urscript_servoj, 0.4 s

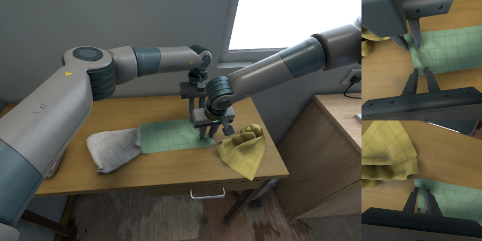R joints 102 31 -123 122 -108 62 -91, 537 -140 855, 19 1 -98, -10 99 -1, 27. L joints 87 -5 -103 59 -76 82 68, 625 -112 856, -18 0 -98, -10 99 1, 25. Torso joints 696. Base. Head -5 49. Camera 133 -7 1418, 65 -5 -75, -8 -100 0
servoj([1.7769, 0.5442, -2.1448, 2.1230, -1.8832, 1.0780, -1.5891]) # right
rq_move(202) # right
servoj([1.5221, -0.0857, -1.7977, 1.0309, -1.3342, 1.4307, 1.1861]) # left
rq_move(205) # left
set_torso([0.696])
set_base([0.000, 0.000, 0.0000])
set_head([-0.0808, 0.8508])

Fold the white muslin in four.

servoj([1.7716, 0.5290, -2.1436, 2.1153, -1.8822, 1.0839, -1.5827]) # right
rq_move(217) # right
servoj([1.5189, -0.0750, -1.8011, 1.0437, -1.3382, 1.4258, 1.1877]) # left
rq_move(218) # left
set_base([0.000, 0.000, -0.0001])
set_head([-0.0824, 0.8508])
